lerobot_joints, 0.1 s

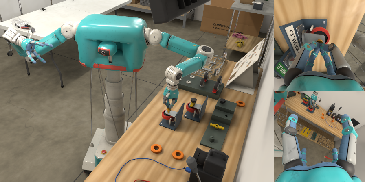R joints 11 54 30 118 -55 88 -108, 341 -320 349, 21 92 -33, 91 -31 -29, 126, tips 0 -73 123, 72 0 123, 0 72 123, -72 0 123. L joints 30 80 -32 117 -98 89 -23, 368 408 113, -1 0 -100, 43 -90 0, 0, tips 0 6 122, 7 0 124, 0 -4 122, -7 0 124. Torso joints 457. Base. Camera 1575 377 1012, -82 -11 -56, -15 99 3
{"right_j1.pos": 11.4, "right_j2.pos": 54.1, "right_j3.pos": 29.5, "right_j4.pos": 118.2, "right_j5.pos": -55.2, "right_j6.pos": 87.6, "right_j7.pos": -108.5, "right_grip.pos": 100, "right_thumb_x.pos": 0.0, "right_thumb_y.pos": -72.6, "right_thumb_z.pos": 123.2, "right_index_x.pos": 72.4, "right_index_y.pos": 0.0, "right_index_z.pos": 123.3, "right_middle_x.pos": 0.0, "right_middle_y.pos": 72.4, "right_middle_z.pos": 123.3, "right_ring_x.pos": -72.4, "right_ring_y.pos": 0.0, "right_ring_z.pos": 123.3, "left_j1.pos": 29.8, "left_j2.pos": 79.7, "left_j3.pos": -32.1, "left_j4.pos": 117.4, "left_j5.pos": -98.1, "left_j6.pos": 89.3, "left_j7.pos": -23.3, "left_grip.pos": 0, "left_thumb_x.pos": 0.0, "left_thumb_y.pos": 5.5, "left_thumb_z.pos": 122.5, "left_index_x.pos": 7.1, "left_index_y.pos": 0.0, "left_index_z.pos": 123.6, "left_middle_x.pos": 0.0, "left_middle_y.pos": -4.5, "left_middle_z.pos": 121.6, "left_ring_x.pos": -7.2, "left_ring_y.pos": 0.0, "left_ring_z.pos": 123.6, "t1.pos": 456.6, "forward.pos": 0.0, "left.pos": 0.0, "turn_left.pos": 0.0}

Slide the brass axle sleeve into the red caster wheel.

{"right_j1.pos": 11.6, "right_j2.pos": 54.2, "right_j3.pos": 29.3, "right_j4.pos": 118.2, "right_j5.pos": -55.3, "right_j6.pos": 87.4, "right_j7.pos": -108.4, "right_grip.pos": 100, "right_thumb_x.pos": 0.0, "right_thumb_y.pos": -72.5, "right_thumb_z.pos": 123.2, "right_index_x.pos": 72.3, "right_index_y.pos": 0.0, "right_index_z.pos": 123.3, "right_middle_x.pos": 0.0, "right_middle_y.pos": 72.3, "right_middle_z.pos": 123.3, "right_ring_x.pos": -72.3, "right_ring_y.pos": 0.0, "right_ring_z.pos": 123.3, "left_j1.pos": 29.1, "left_j2.pos": 78.7, "left_j3.pos": -33.0, "left_j4.pos": 116.6, "left_j5.pos": -99.3, "left_j6.pos": 88.5, "left_j7.pos": -23.7, "left_grip.pos": 0, "left_thumb_x.pos": 0.0, "left_thumb_y.pos": -9.5, "left_thumb_z.pos": 112.8, "left_index_x.pos": -17.8, "left_index_y.pos": 0.0, "left_index_z.pos": 106.7, "left_middle_x.pos": 0.0, "left_middle_y.pos": 15.3, "left_middle_z.pos": 107.9, "left_ring_x.pos": 17.8, "left_ring_y.pos": 0.0, "left_ring_z.pos": 106.7, "t1.pos": 456.3, "forward.pos": 0.0, "left.pos": 0.0, "turn_left.pos": 0.0}
